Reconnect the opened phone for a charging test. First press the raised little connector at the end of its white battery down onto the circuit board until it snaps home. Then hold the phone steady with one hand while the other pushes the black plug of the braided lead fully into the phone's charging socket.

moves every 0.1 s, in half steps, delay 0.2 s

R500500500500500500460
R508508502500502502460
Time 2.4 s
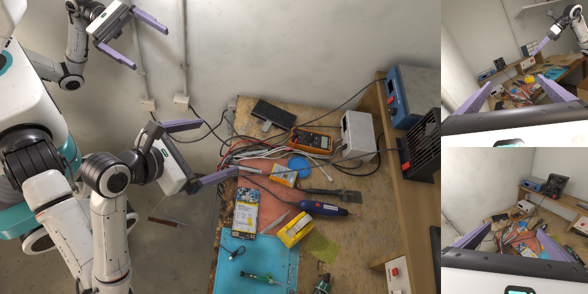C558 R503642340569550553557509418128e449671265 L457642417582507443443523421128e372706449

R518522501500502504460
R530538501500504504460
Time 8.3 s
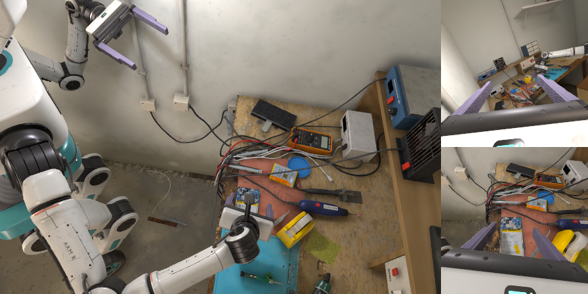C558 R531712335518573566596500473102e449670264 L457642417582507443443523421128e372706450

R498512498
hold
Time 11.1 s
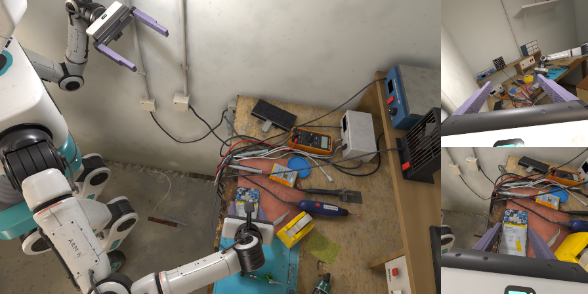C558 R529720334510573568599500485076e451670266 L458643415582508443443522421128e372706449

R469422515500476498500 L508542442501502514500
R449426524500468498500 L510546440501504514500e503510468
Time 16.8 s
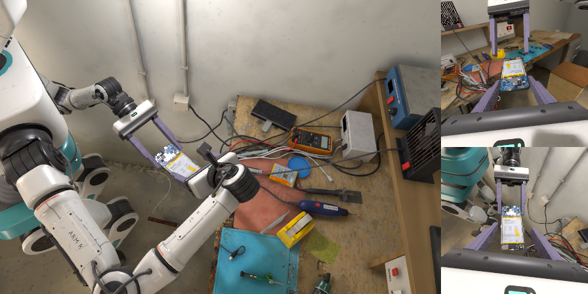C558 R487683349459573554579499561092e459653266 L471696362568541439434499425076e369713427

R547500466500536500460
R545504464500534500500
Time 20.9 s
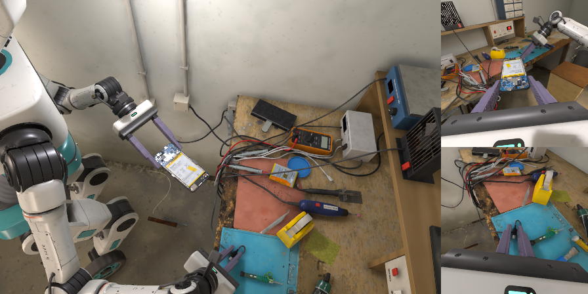C558 R520720301547571553574501433011e418699273 L470696362568541439434499425076e369712427

hold
R504492496498506498500
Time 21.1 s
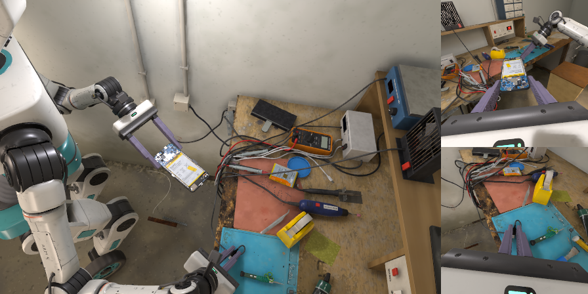C558 R520720300547571553574501433011e418699273 L470696362568541439434499425076e369712427

R506482496498510500500
R502470502498516500500
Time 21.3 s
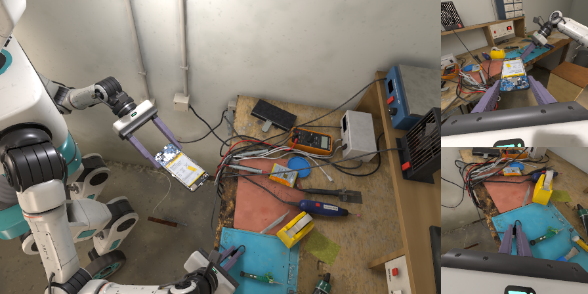C558 R520720300547571553574501433011e418699273 L470696362568541439434499425076e369712427

R500462506498522502500e498506502
R500462508498528504500e500506504
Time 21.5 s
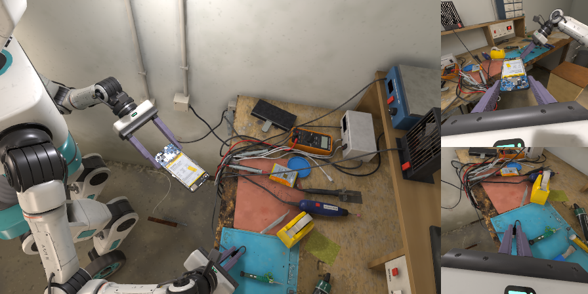C558 R520719300549571550571500430011e418699273 L471696362568541439434499425076e369712427

R500462512496532504500e504502504
R497466516496534504500e504502502
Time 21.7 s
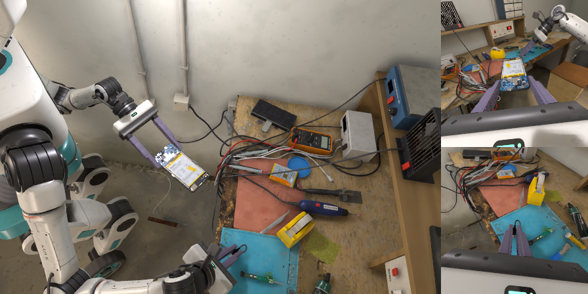C558 R520714300553572545565500424011e418700273 L471696362568541439434499425076e369713427

R497470518498534504500
R497476518500534504500
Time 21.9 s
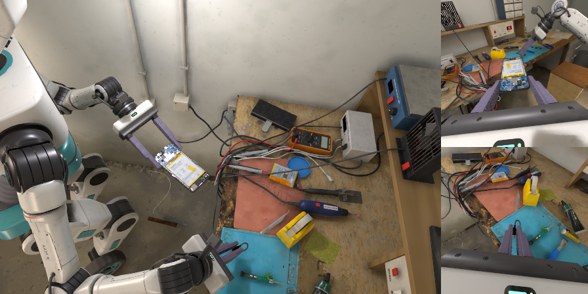C558 R520710302557574537555500417011e418700273 L471696362568541439434499425076e369713427

R495478518500534504500
R493480520498534504500
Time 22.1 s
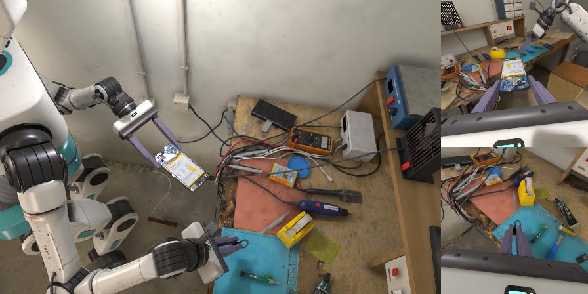C558 R520707304560575529544500410011e419700273 L471696362568541439434499425076e369713427

R495480522498536506500
R495482522500536506500e544478490
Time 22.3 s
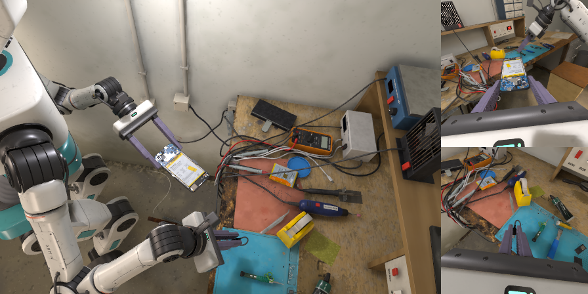C558 R519705306562576520531500405011e421700274 L471696362568541439434499425076e369713427

R493484522500534506500e545464480
R491486522500534506500e551454476
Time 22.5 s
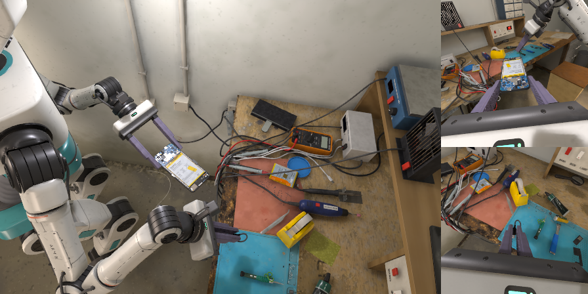C558 R519702308563577511518499402011e426699274 L471696362568541439434499425076e369713427

R491488524500534506500e559446478
R489488526502534506500e565438484
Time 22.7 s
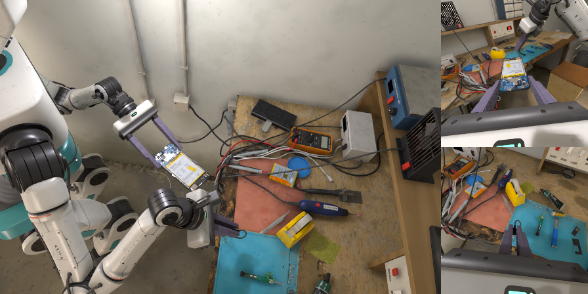C558 R518701310562578503505499400011e431695272 L471696362568541439434499425076e369713427

R489488526502534504500e570430489
R487488527502534504500e572426497
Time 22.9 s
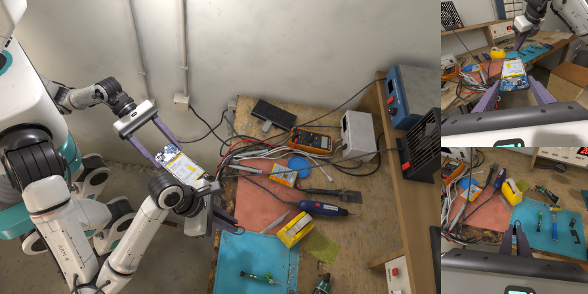C558 R517699313561579494492499400011e437689269 L471696362568541439434499425076e369713427

R485488529504534506500e572430509
R485490527504530506500e563434516
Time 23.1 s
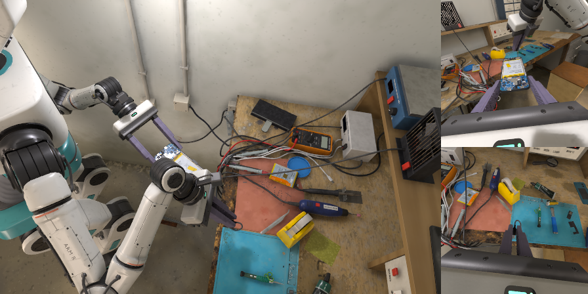C558 R516698316558580487479499402011e445681268 L471696362568541439434499425076e369713427

R487492526502524504500e553432514
R487494525502522504500e547430516
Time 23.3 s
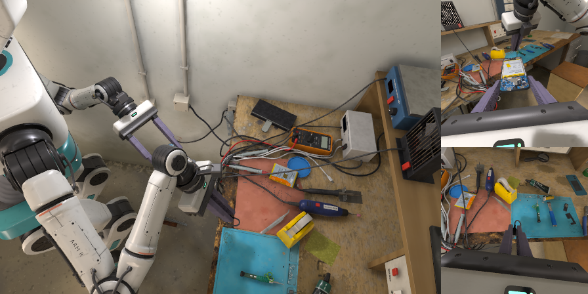C558 R514696319555581480466499406011e453673269 L471696362568541439434499425076e369713427

R487496523504518504500e534440513
R489496516504514502500e525450513
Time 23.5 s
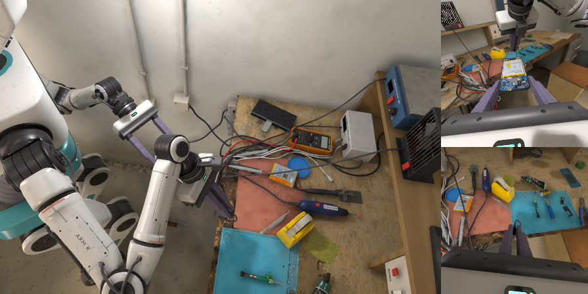C558 R513695322551582475457499410011e459666271 L471696362568541439434499425076e369713427

R489498514502514502500e523456513
R489498516502512502500e523458519
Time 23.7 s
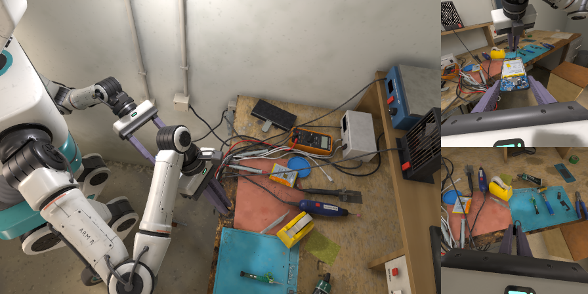C558 R511695324548583471450499413011e463659272 L471696362568541439434499425076e369713427

R487498517502512502500e521460519
R485498519502512502500e521462521
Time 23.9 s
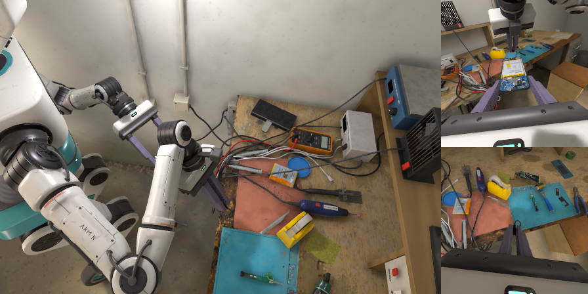C558 R510695325546583469445499416011e466654274 L471696362568541439434499425076e369713427

R481498521502512502500e521464523
R479498523502512502500e523464527
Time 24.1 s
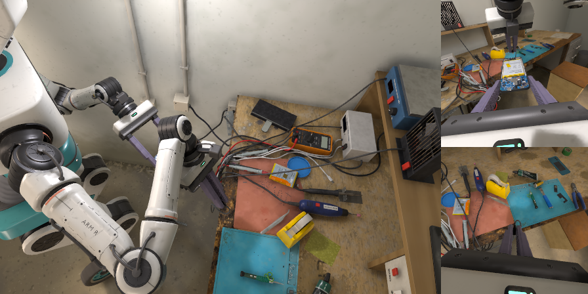C558 R509694327544584467441500419011e468650276 L471696362568541439434499425076e369713427

R481500521500510502500e521472523
R483500519e517486521
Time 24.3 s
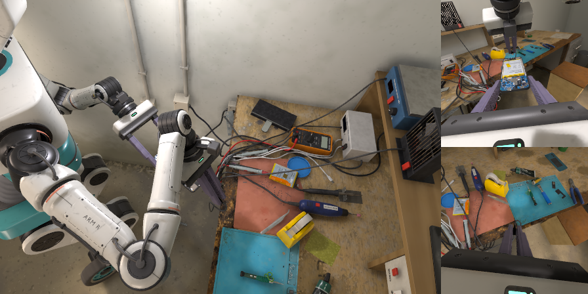C558 R507694329542584466438500422011e470646278 L471696362568541439434499425076e369713427

R486502511e510494512
R494502504e502498504
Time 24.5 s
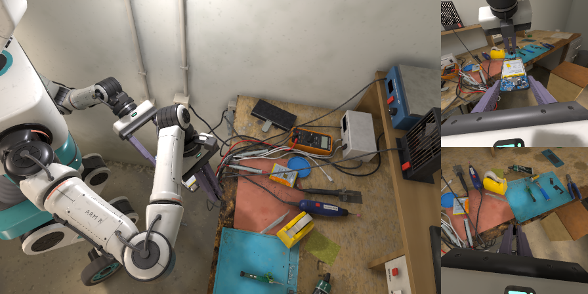C558 R505694332540584464434500424011e473643281 L471696362568541439434499425076e369713427

Re500498502
hold
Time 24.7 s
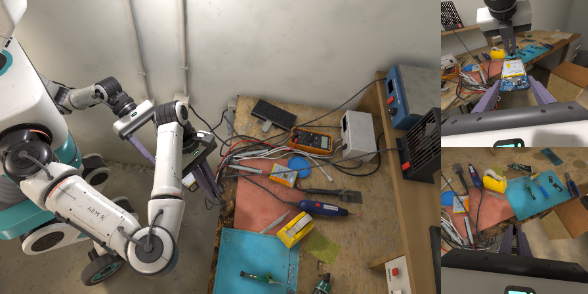C558 R503694333540584464434499425011e474642282 L471696362568541439434499425076e369713427

hold
R494498504508500500500
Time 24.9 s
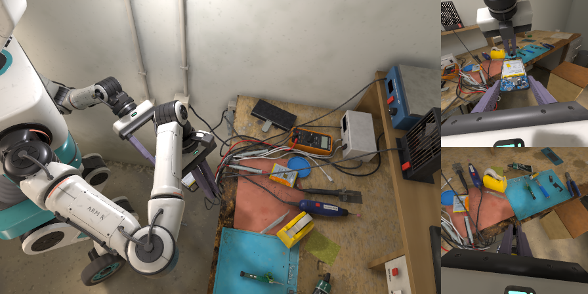C558 R503694333540584464434499425011e474642282 L471696362568541439434499425076e369712427

R488494510514500499500
R488494512512500500500
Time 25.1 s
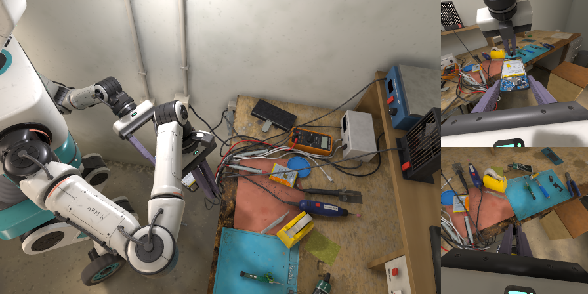C558 R503694333540584464434499425011e474642282 L471696362568541439434499425076e369712427

R490498510
R492500506
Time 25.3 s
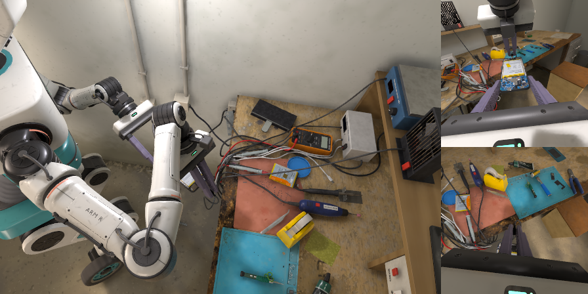C558 R502694334540586469434503425011e472642281 L471696362568541439434499425076e369712427

R494500506
R494500506
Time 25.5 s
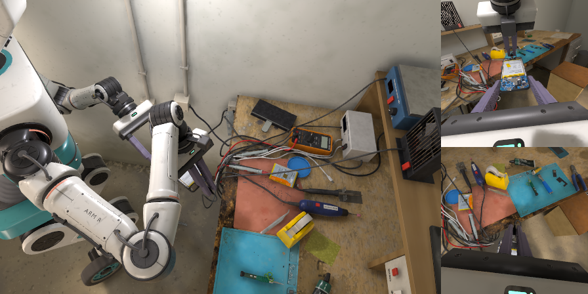C558 R501694335540587471434505425011e472642280 L471696362568541439434499425076e369712427

R494500506
R492500506
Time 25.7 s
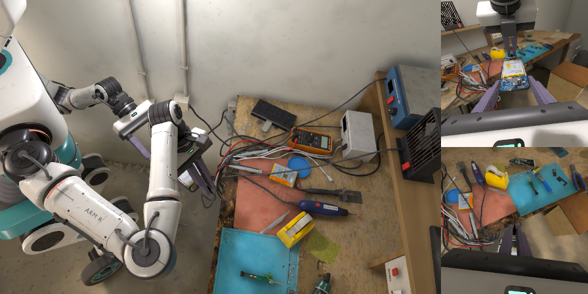C558 R500694336540587471434505425011e473642281 L471696362568541439434499425076e369712427

R488500510
R485500515
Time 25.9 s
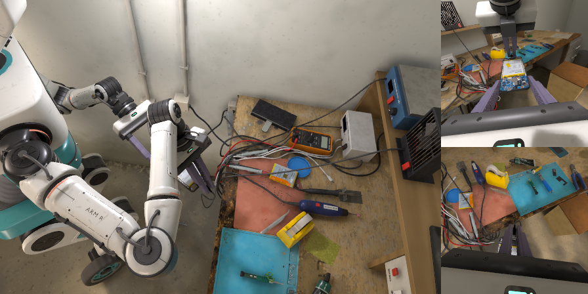C558 R499694337540587470434505425011e473642282 L470696362568541439434499425076e369712427

R483500519
R481500521
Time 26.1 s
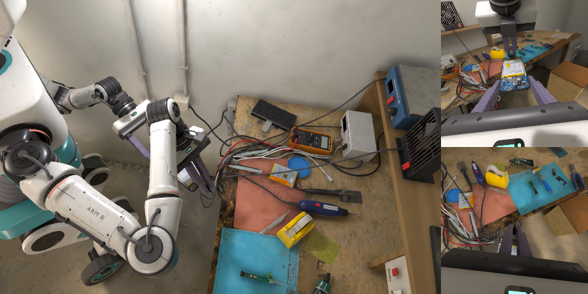C558 R499693337541586470434505425011e474642283 L470696362568541439434499425076e369712427

R479502521e511490518 Le502502496
R479502521
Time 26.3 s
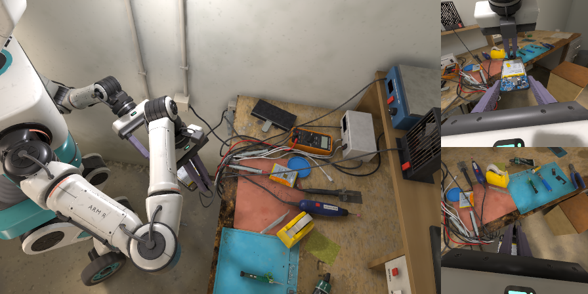C558 R498693338541586469434505425011e475642284 L470696362568541439434499425076e369713428

hold
hold
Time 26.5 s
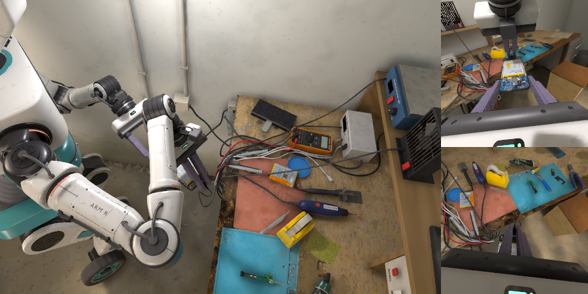C558 R497693339542585468433505426011e476641286 L469696363568541439434499425076e368713428

hold
R492500506
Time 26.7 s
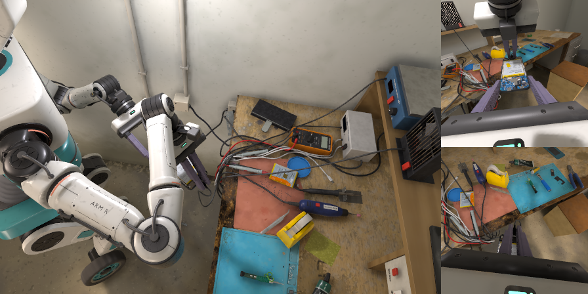C558 R497693339542585468433505426010e476641286 L469696363568542440434499425076e368713428

R500500500
R506500494
